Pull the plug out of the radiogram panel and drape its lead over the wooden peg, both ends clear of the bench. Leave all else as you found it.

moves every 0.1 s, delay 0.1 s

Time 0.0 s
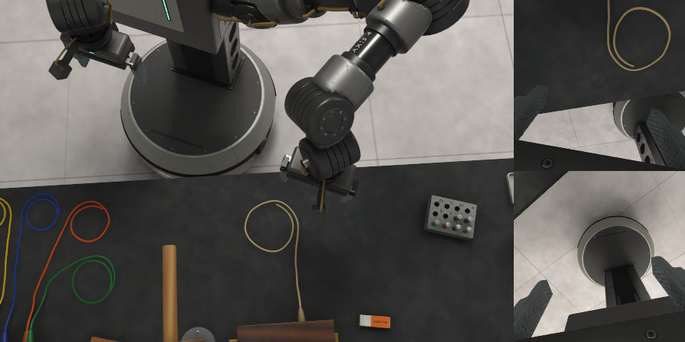C573 R428735370500600500406500534110e369655396 L525752317500600500406500534110e558669369

hold
B501500503
B503500512
B505500525
L501500500 B507500537
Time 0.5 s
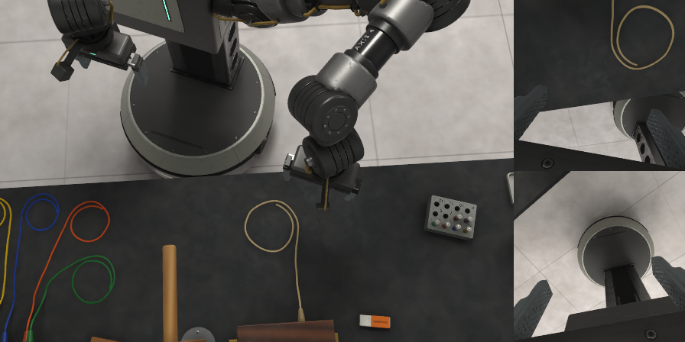C573 R430735369500600500405500531110e369655395 L528752318500600500405500532110e559669370

B510500547
R501500500 L501500501 B512501557
B514501564
R501500500 L501500501 B515501569
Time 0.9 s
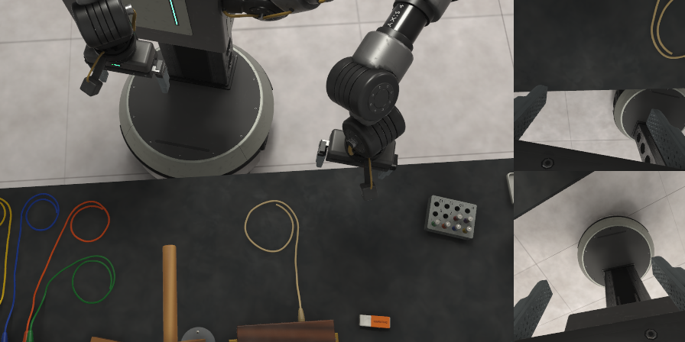C573 R441735364500600500401500517110e376655381 L545752328500600500401500517110e568669383

B516501574
B516501576
B517501579
B517501577
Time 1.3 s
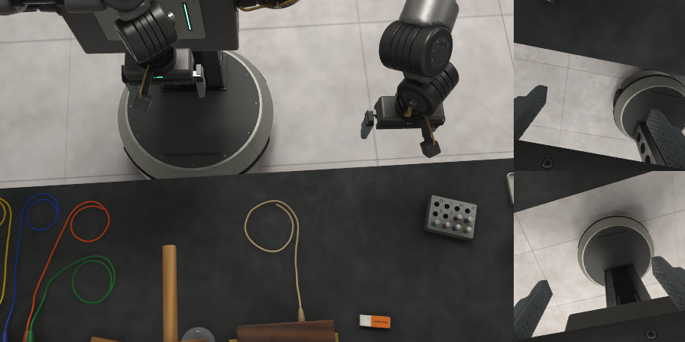C573 R458735359500600500400500494110e391655362 L568752348500600500400500495110e578669405

L500500500 B516501573
B514501567
B512501558
B511501550
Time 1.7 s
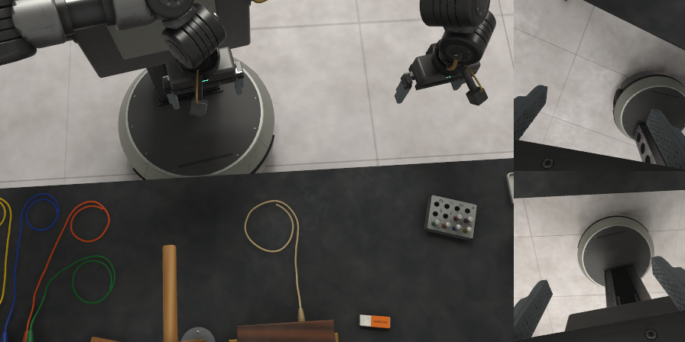C573 R475735357500600500404500473110e410655346 L585752370500600500404500474110e582669429

B509501539
L499500499 B506500528
L499500499 B503500515
R498499500 L499499498
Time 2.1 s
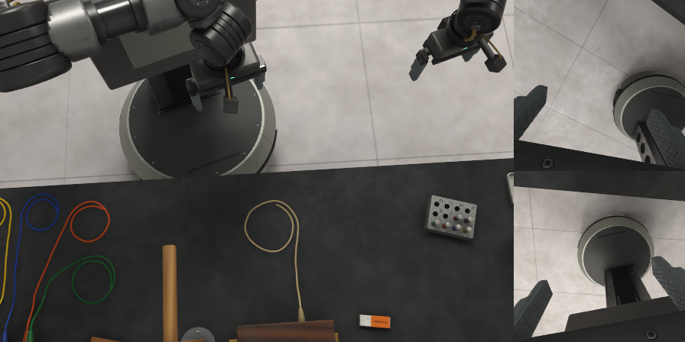C573 R484735358500600500407500463110e422655339 L592752382500600500407500463110e582669443

hold
L499499499
hold
hold
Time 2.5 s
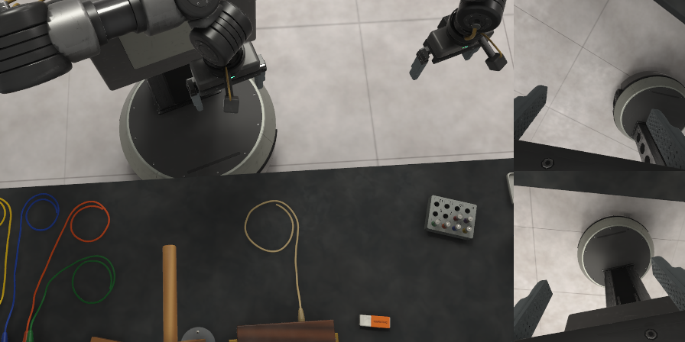C573 R484735358500600500407500463110e422655338 L592752382500600500407500463110e582669443

hold
hold
R503501488498501499500
R508502475496503497500
R513503460494505495500
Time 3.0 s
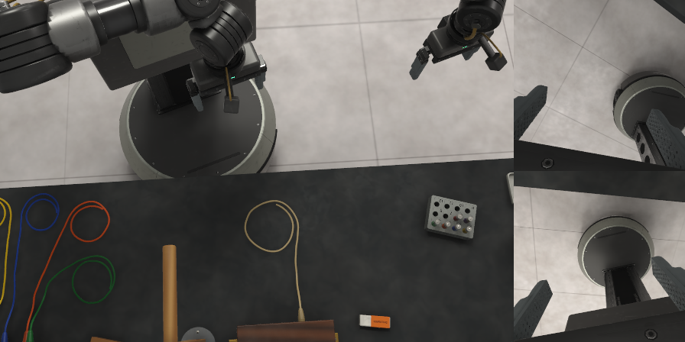C573 R484735357500600499407500463110e422655338 L591752382500600500407500463110e582669443

R516505450493506494500
R517506444492507493500
R517506444492507493500
R517506444491507493500
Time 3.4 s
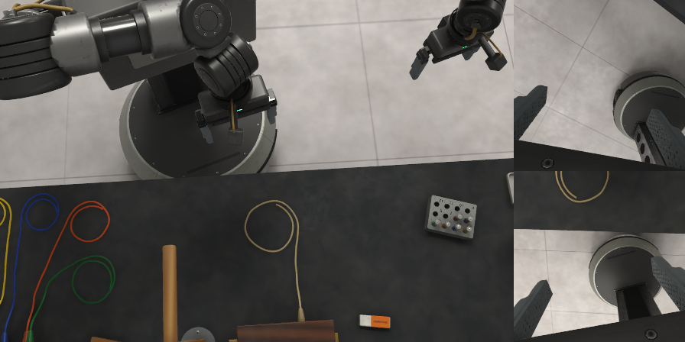C573 R490737339507599490405504470110e422657335 L592752382500600500407500463110e582669443

R517506444491507493500
R518507445491506493500
R518507445491507493500
R517508445491507494500
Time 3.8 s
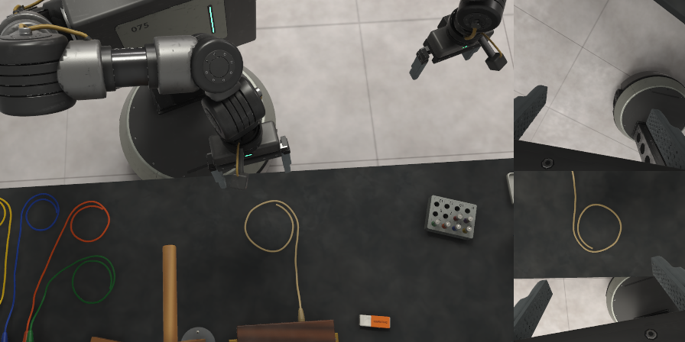C573 R497739317515597479403510479110e425661331 L592752382500600500407500463110e582669443

R517509445491507493500
R518511445491506493500
R518513446491507493500
R518515447491507493500
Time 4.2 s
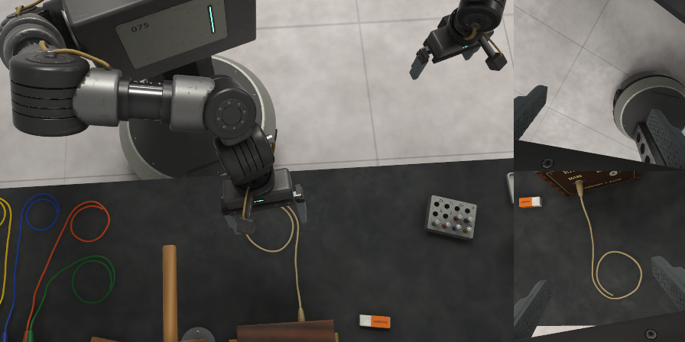C573 R504743295520592466402517486110e429668327 L592752382500600500407500463110e582669443

R518518450491506493500
R515520459492505494500
R511519471494504495500
R507512484
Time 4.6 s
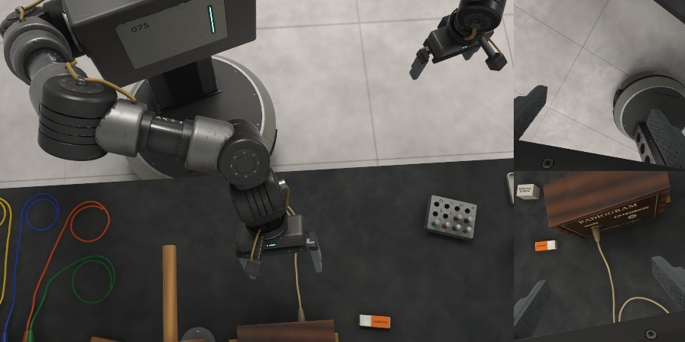C573 R511750275524586455403523492110e435677322 L592752382500600500407500463110e582669443

hold
R501500500499501499500
hold
hold
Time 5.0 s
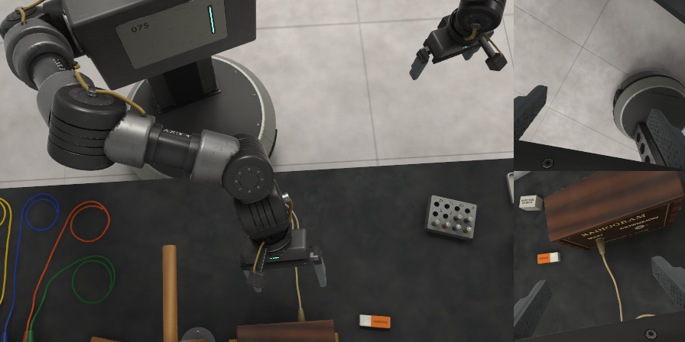C573 R513753271525584452404526494110e437680321 L592752382500600500407500463110e582669443

hold
R503514492500500500460
R507529485500499500460
R510543478501499500460
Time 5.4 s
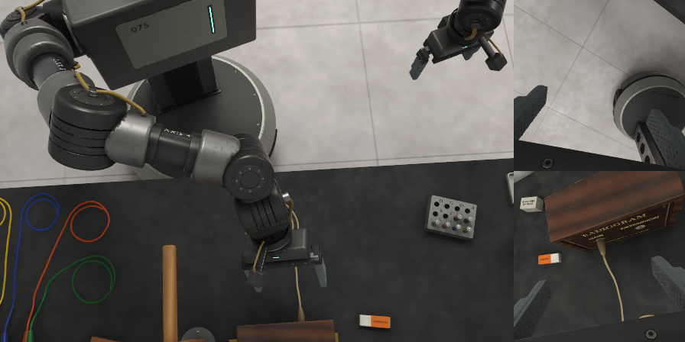C573 R513754270526583451404526494110e437682320 L591752382500600500407500463110e582669443

R512547474500500500460
R511543477500500500460
R509533483500500500466
R506520489
